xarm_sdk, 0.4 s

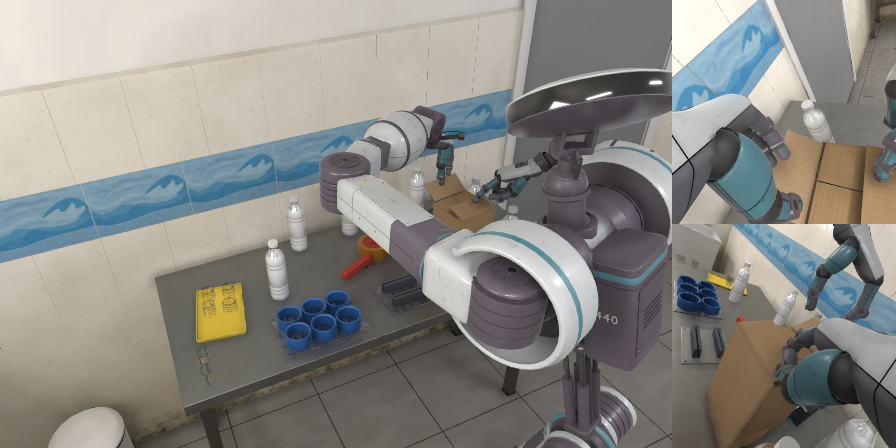R 454 -498 1042, 15 18 -97, 82 52 22, 0, tips 44 96 118, 40 138 149, 8 50 81. L 624 -418 1118, -8 -2 -100, -45 89 2, 45, tips 21 -25 153, 29 -91 155, 5 -91 155. Base. Camera -283 819 1942, 64 -54 -55, -67 -74 -5
right.set_servo_cartesian([454.0, -497.8, 1042.1, 167.1, -4.4, 123.2])
right.set_gripper_position(0)
right.move_thumb(44.2, 95.8, 117.6)
right.move_index(39.9, 137.9, 149.2)
right.move_middle(8.0, 50.2, 80.6)
left.set_servo_cartesian([623.5, -418.2, 1118.4, 178.8, -4.8, -153.3])
left.set_gripper_position(323)
left.move_thumb(21.4, -25.0, 153.3)
left.move_index(29.4, -90.6, 154.5)
left.move_middle(5.5, -90.7, 154.6)
base.move(0.0, 0.0, 0.0)

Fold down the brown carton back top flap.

right.set_servo_cartesian([454.3, -497.9, 1041.1, 167.4, -4.3, 123.1])
right.move_thumb(44.5, 95.6, 117.6)
right.move_index(38.8, 134.3, 150.4)
right.move_middle(8.1, 50.2, 80.6)
left.set_servo_cartesian([666.5, -412.3, 1114.0, 175.9, -7.0, -125.1])
left.set_gripper_position(324)
left.move_thumb(20.9, -25.1, 153.3)
left.move_index(29.4, -90.5, 154.5)
left.move_middle(5.5, -90.8, 154.7)
base.move(0.1, -0.1, 0.0)
